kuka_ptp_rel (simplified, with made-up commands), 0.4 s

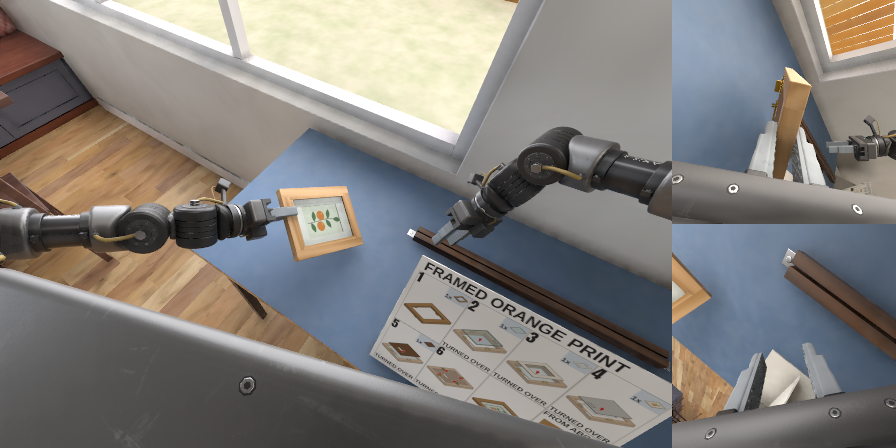R joints 81 26 -107 80 -57 17 -62, 530 -148 129, -18 36 -91, 42 -81 -41, 42. L joints 33 65 -74 125 1 -23 118, 471 226 185, 65 -57 -50, 1 -65 76, 17. Torso joints 862. Base. Camera 118 18 744, 53 14 -84, 26 -97 0

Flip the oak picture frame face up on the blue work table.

R: PTP_REL {A1 -0.01, A2 0.03, A3 0.03, A4 0.16, A5 0.01, A6 -0.13, A7 0.10}
L: PTP_REL {A1 6.94, A2 -3.02, A3 -2.48, A4 -7.28, A5 -10.14, A6 5.73, A7 25.06}
L: GRIP(0.0)
